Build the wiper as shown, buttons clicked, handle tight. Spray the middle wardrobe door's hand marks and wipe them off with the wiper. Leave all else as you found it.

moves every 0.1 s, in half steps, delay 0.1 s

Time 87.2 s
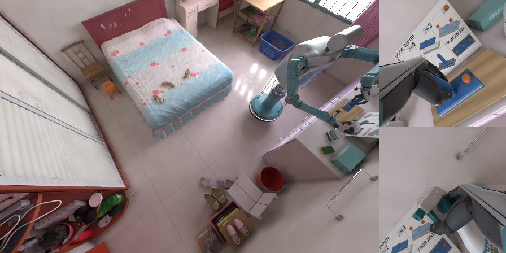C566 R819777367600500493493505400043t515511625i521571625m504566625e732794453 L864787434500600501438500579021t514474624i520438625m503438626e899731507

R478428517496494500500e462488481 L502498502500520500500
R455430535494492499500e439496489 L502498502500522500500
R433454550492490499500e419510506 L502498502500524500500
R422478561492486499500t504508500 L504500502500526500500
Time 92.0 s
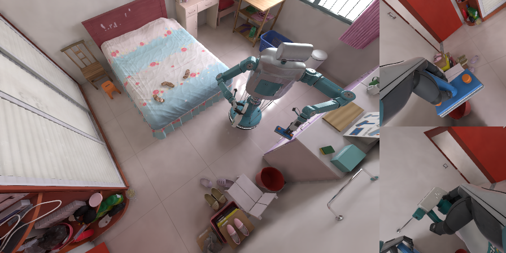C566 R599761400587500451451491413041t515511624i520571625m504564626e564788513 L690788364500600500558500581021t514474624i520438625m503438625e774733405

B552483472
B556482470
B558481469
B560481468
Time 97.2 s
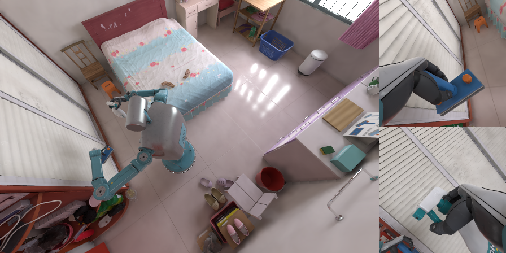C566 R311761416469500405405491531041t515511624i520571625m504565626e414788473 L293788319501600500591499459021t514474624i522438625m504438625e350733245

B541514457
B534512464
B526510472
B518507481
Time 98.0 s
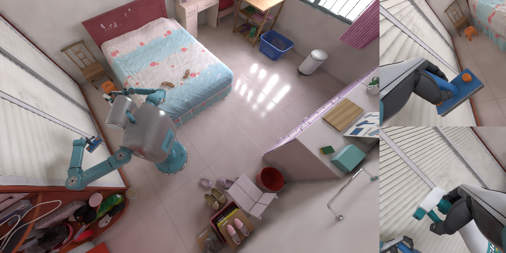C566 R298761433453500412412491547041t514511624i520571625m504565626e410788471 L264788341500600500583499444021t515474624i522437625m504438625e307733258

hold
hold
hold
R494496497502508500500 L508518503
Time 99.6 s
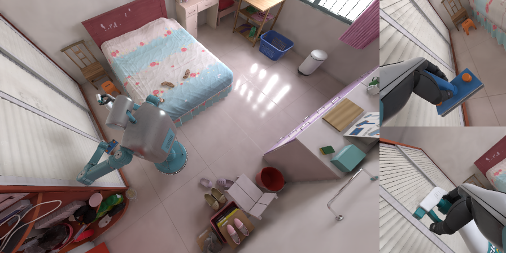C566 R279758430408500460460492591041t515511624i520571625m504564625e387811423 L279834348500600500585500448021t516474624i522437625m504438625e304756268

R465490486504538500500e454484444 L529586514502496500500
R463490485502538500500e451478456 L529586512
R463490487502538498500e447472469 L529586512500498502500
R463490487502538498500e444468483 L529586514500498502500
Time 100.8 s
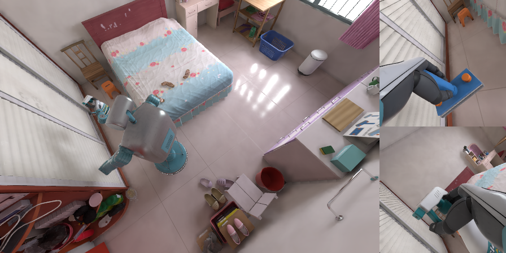C566 R258754426406499533533491594041t516511624i520571625m504564625e354791409 L294884355500600500588500453021t515474624i520437625m504438625e315789288

hold
L500498500
Rt501508500
hold
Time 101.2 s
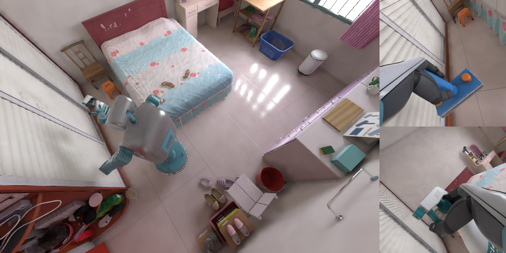C566 R258754426406500533533491594041t515511624i520571625m504564625e354791409 L294885355500600500588500453021t515474624i520437625m504438625e315789288

hold
R502496498
hold
hold
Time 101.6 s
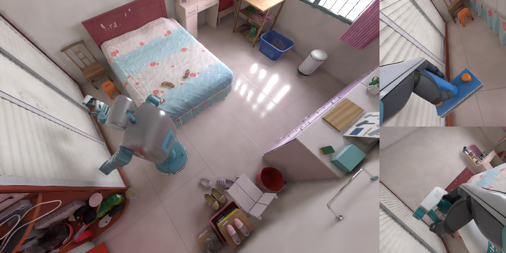C566 R258754426406500533533491594041t515511624i520571625m504564625e354791409 L294884355500600500588500453021t515474624i520437625m504438625e315789288

hold
Le509508493
Lt501467487i500518493e526522483
Le537532476
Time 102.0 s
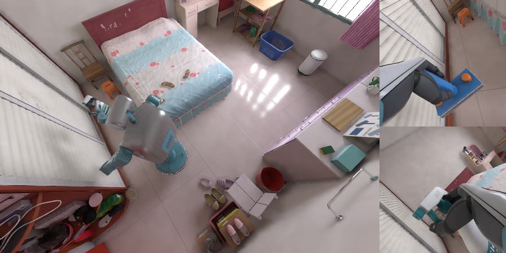C566 R258754426406500533533491594041t515511624i520571625m504564625e354791409 L294884355500600500588500453021t515474624i520437625m504438625e315790287

Le543534477
Le547534479
Le548534484
Le550534488
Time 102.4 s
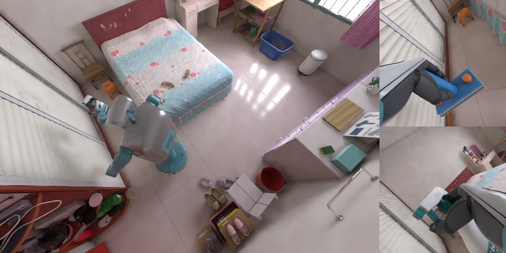C566 R258754426406500533533491594041t515511624i520571625m504564625e354791409 L294884355500600500588499453021t514474624i521437625m504438625e324796282

Le553532492
Le555530499
Le554530503
Le556530507
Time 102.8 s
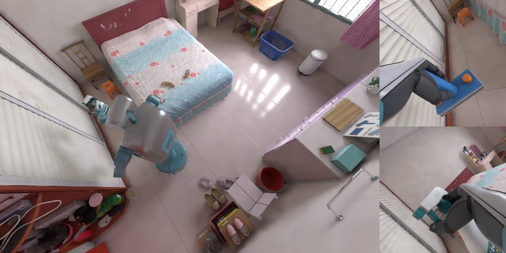C566 R258754426406500533533491594041t515511624i520571625m504564625e354791409 L294884355500600500588499453021t514474624i521437625m504438625e335803281

Le557528511
Le558526517
Le558524521
Le557520527
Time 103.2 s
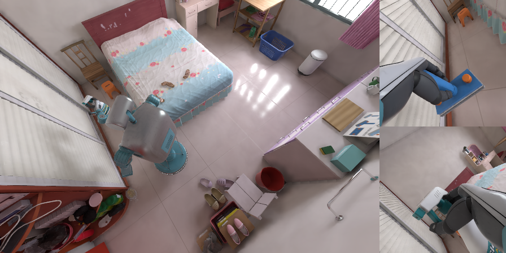C566 R258754426406500533533491594041t515511624i520571625m504564625e354791409 L294884355501600500588499453021t514474624i521437625m504438625e347809283

Rt501508500m500501500 Le557518531
Le541512525
L502500500
hold
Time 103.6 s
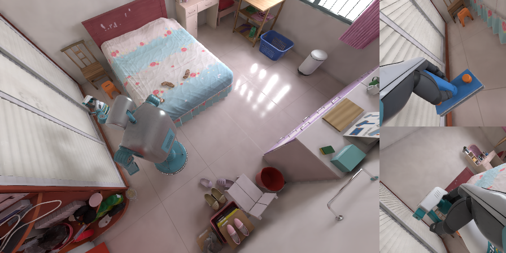C566 R258754426406500533533491594042t514511624i520571625m504565625e354791409 L294884355500600500588500453021t514474624i521437625m504438625e358813289

hold
hold
Le509502505
Le524506517
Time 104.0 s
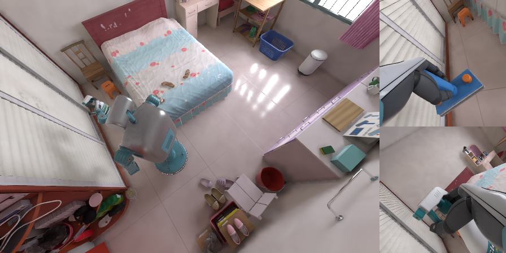C566 R258754426406500533533491594042t514511624i520571625m504565625e354791409 L294885355500600500588500453021t514474624i521437625m504438625e358813289

Le533506526
Le534506532
Le531504528
hold
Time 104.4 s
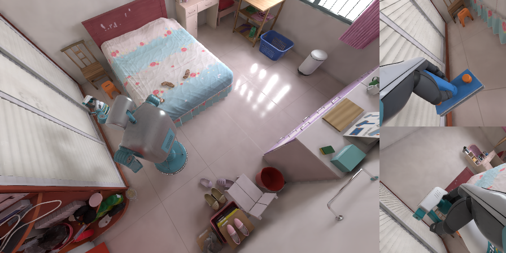C566 R258754426406500533533491594042t514511624i520571625m504565625e354791409 L294884355500600500588500453021t514474624i521437625m504438625e364814294

hold
hold
hold
B505501498
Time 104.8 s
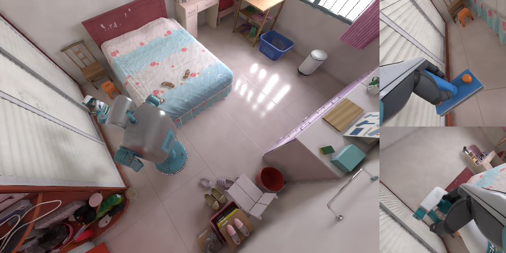C566 R258754426406500533533491594042t514511624i520571625m504565625e354791409 L294885355500600500588500453021t514474624i521437625m504438625e366815296

Lt504467487 B517505494
B531509489
B543512485
Rm501498499 B551514481
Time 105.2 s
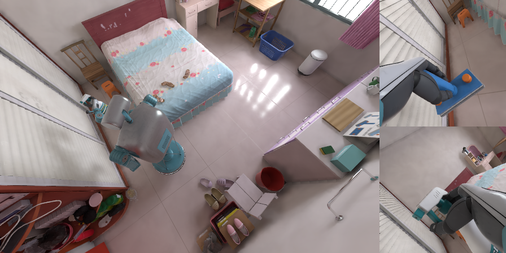C566 R253754429406500534534491593042t514511624i520571625m504565625e348791410 L287884358500600500587500451021t515474624i521437625m504438625e358815297

B555515480
B555515480
B551514481
B544512484
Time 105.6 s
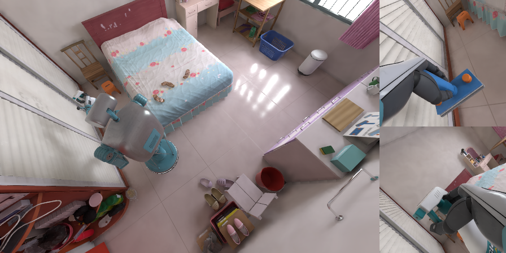C566 R230754442409500541541491591042t514511624i520571625m504565625e327791416 L260885368500600500584500445021t515474624i521437625m504438625e330815302

B534509488
B521505492
B508502496
Rt503509500m500499500 B508503497
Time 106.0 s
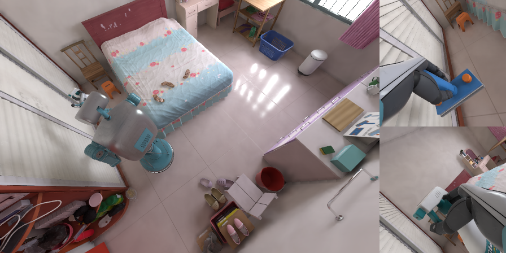C566 R219755449410500544544491590042t514511624i520571625m504565625e313791420 L247885374500600500582500443021t515474624i521437625m504438625e312815307

B519507494
B534512489
B546516485
B553518482
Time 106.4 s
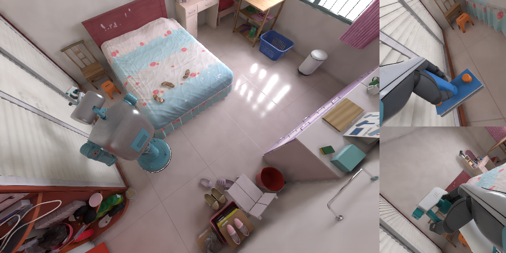C566 R211754453411500546546491588041t515512625i520571625m504565625e306791422 L237884378500600500580500441021t515474624i521437625m504438625e302815309

B556518481
B554518482
B548516484
B538513487
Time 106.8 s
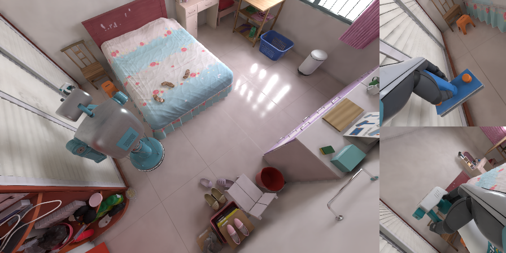C566 R191755465414500551551491586041t515512625i520571625m504565625e285791428 L213885389500600500577500436021t515474624i521437625m504438625e275815315

B526509491
B512504496
B506499499
B514495500
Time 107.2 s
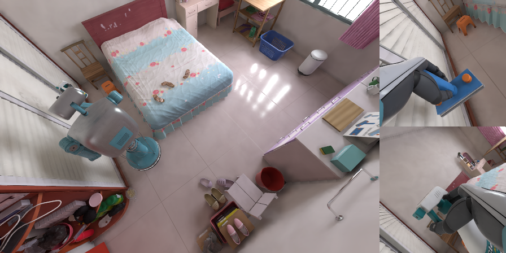C566 R183755470415500553553491584041t515512625i520571625m504565625e274791432 L203885393500600500576500434021t515474624i521437625m504438625e260815320

B528491499
B542488498
Rt500508499m500499499 B551486497
B556485497
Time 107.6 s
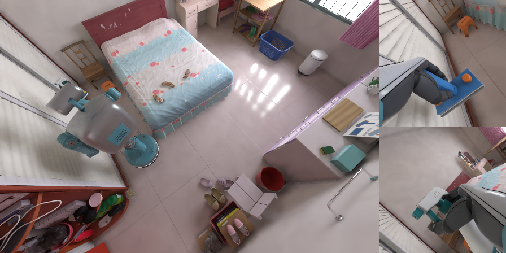C566 R175754481415500553553491584041t515512625i520571625m504565625e267791441 L194884405500600500575500434021t515474624i521437625m504438625e253815329

B556485497
B552485497
Rt504508500 B545487497
B536490498
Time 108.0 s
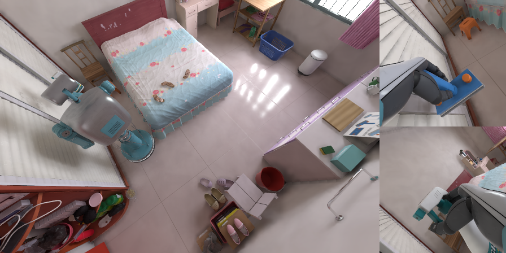C566 R159755502416500554554491584041t514512624i521571625m504565625e250791460 L177885424500600500575500433021t515474624i521437625m504438625e235815348

B524494499
B510497500
hold
hold
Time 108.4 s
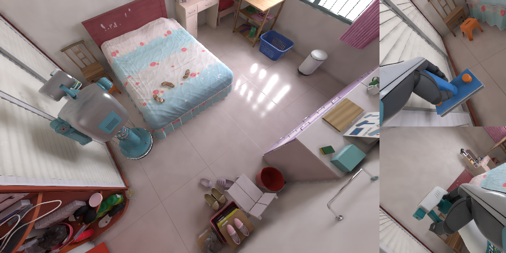C566 R152755509416500554554491584041t514512624i521571625m504565625e242791470 L171885432500600500574500433021t515474624i521437625m504438625e227815357

hold
hold
hold
hold
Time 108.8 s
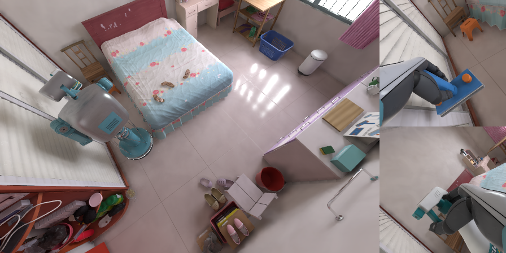C566 R153754508416500554554491584041t515512624i521571625m504565625e243791469 L172885431500600500574500433021t515474624i521437625m504438625e227815357

hold
Rt502511500i501492499
Rt503519498i500487497m500496499
Rt503523496i500484496m500495498
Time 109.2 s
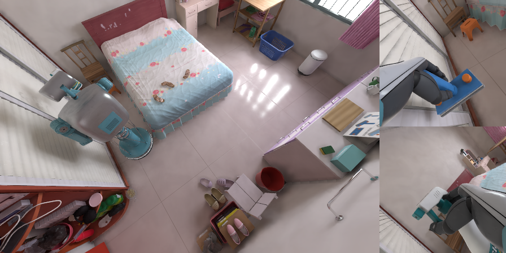C566 R153754508416500554554491584040t515513624i521570625m504564624e243791469 L171884431500600500574500433021t515474624i521437625m504438625e227815357

Rt504524495i500482495m500492498
Rt504521496i500482495m500492498
Ri500483496m500493499
Rt503517497i500483496
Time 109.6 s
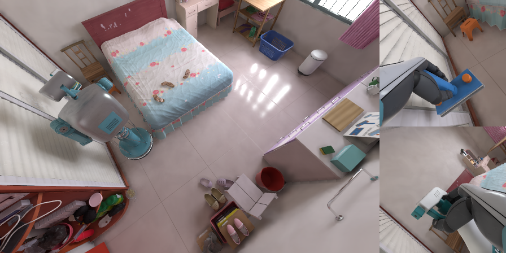C566 R153754508416500554554491584022t515523623i521564624m504557623e243791469 L171884431500600500574500433021t515474624i521437625m504438625e227815357

hold
R502502500500500500500t502514497i500489497m500498499
R502514500t501505499i500496499m500500499e505502511
R500528500t501500500i499500500m500501500e507502523
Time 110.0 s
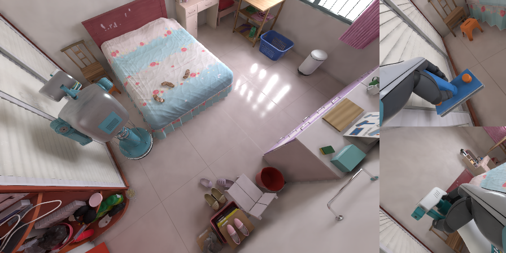C566 R153755508416499554554491584023t514522623i521564625m504556623e243791469 L171885431500600500574500433021t515474624i521437625m504438625e227815357

R500542502t501499500i500501500m500502500e510502533
R502554504t501501500i500500499m500502500e512504538
R501560506t501503500i500499499m500501500e512502538
R501560506t501503500i500499499m500501499e510498533
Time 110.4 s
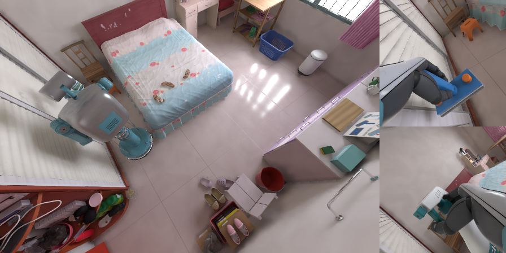C566 R153766509416499554554491584036t514514623i521570625m504561624e245792476 L171885431500600500574500433021t515474624i521437625m504438625e227815357

R501558506t502505500e507494529
R501560506i501497499e505494525
R501560506t502507499e502498516
R499558506t502508499i501495499e501502506
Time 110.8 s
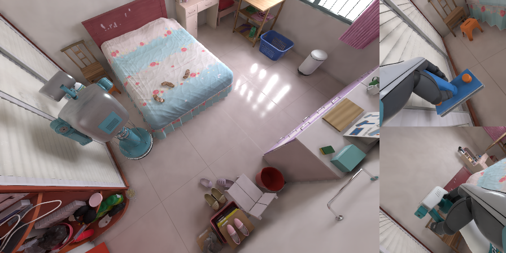C566 R153780511416499554554491584038t515514623i520571625m504562624e247792482 L171885431500600500574500433021t515474624i521437625m504438625e227814357

R500546502t502508499e503506494
R502534502t502508500i501495500m501497499e506512481
R502518500i501494500e504510482
Rt502508499m501497498e501506492
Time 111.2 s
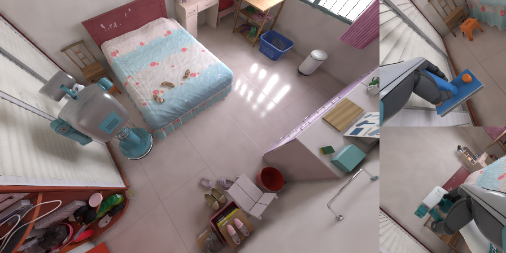C566 R153789511416499554554492584036t515516623i520571625m504562624e248793481 L171884431500600500574500433021t515474624i521437625m504438625e227815357

Rt502508499i501493499
Rt502509500
Rt501508499i501493498
hold
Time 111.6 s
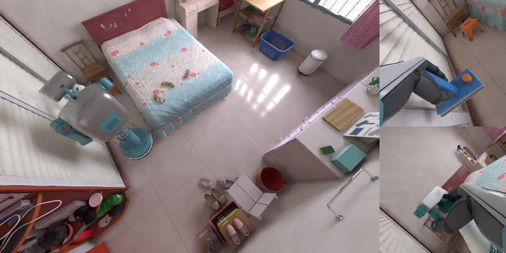C566 R153790511416499554554491584034t515517623i521570625m505561623e248794480 L171884431500600500574500433021t515474624i521437625m504438625e227815357

hold
Rt502508500i500493499m499498500
Rt501502502i500501501m500499503
Rt500500502i500503501
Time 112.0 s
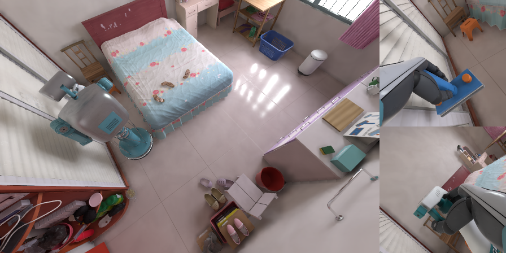C566 R153790511416499554554491584033t515517623i521569625m504561623e248794480 L171885431500600500574500433021t515474624i521437625m504438625e227815357

Rt500502501i500501500m500503501
Rt501513499i500494499m500499499
Rt502523497i500487498m500495497
Rt503528494i500483496m500492496
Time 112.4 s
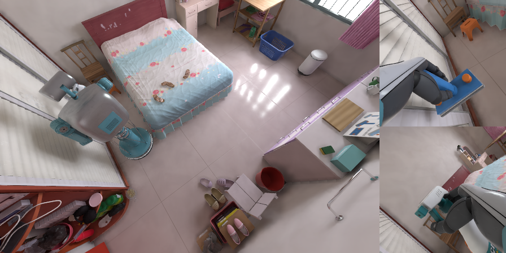C566 R153790511416499554554492584038t514516624i520573625m504564625e248794480 L171885431500600500574500433021t515474624i521437625m504438625e227815357

Rt504523495i500483496m500492497
Rt503519496i500483496m501493498
Rt503515497m501494498
hold
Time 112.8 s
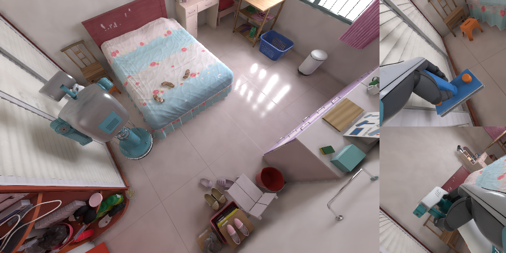C566 R153790511416499554554491584021t514527623i520567624m504558623e248794480 L171885431500600500574500433021t515474624i521437625m504438625e227815357

hold
Rt503517496i501487497
hold
Rt501509498i500492498m500498499
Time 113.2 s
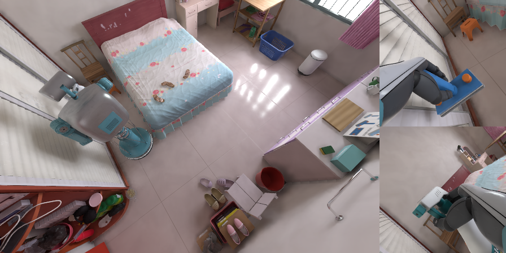C566 R153790511416499554554491584021t514526623i521567624m505557623e248794480 L171884431500600500574500433021t515474624i521437625m504438625e227815357

Rt500501500i499499500m500499500
Rt500499500i499501500m500501500
Rt501500500i500501500m500501500
Rt501502499i500500499m500501499
